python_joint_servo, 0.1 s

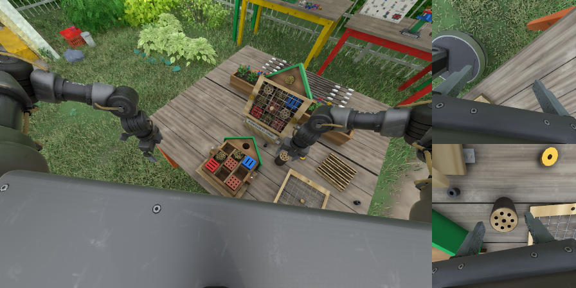R joints 79 39 -119 97 -55 -12 -14, 463 -314 90, 0 0 -100, -34 -94 0, 72. L joints 88 48 -123 121 -60 -17 72, 390 325 160, 0 0 -100, 100 7 0, 110. Torso joints 839. Base. Camera 115 8 776, 48 6 -88, 12 -99 0
right.servo_j([1.382, 0.689, -2.084, 1.697, -0.956, -0.217, -0.242])
right.gripper.move(0.072)
left.servo_j([1.543, 0.841, -2.138, 2.109, -1.054, -0.303, 1.258])
left.gripper.move(0.110)
torso.move(0.839)
base.move(0.000, 0.000, 0.000)

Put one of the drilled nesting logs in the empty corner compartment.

right.servo_j([1.353, 0.679, -2.086, 1.664, -0.931, -0.224, -0.264])
left.servo_j([1.543, 0.842, -2.139, 2.110, -1.054, -0.304, 1.259])
